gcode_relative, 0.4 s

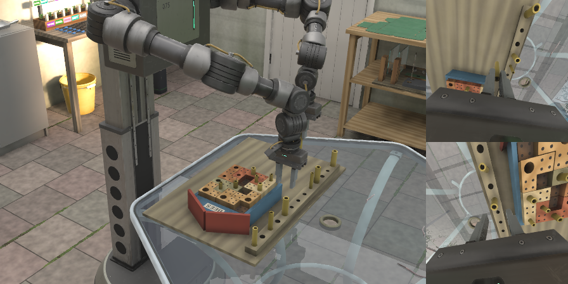R 564 -16 876, -1 0 -100, -100 2 1, 39. L 499 215 931, 0 0 -100, 100 -2 0, 11. Base. Camera 1184 -1312 1772, -50 72 -47, 82 57 1

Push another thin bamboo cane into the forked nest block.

T1 G91 G1 X5.2 Y0.4 Z-18.6
T2 G91 G1 X-64.5 Y-94.0 Z0.1 A0.0 B0.0 C0.0 S0.0
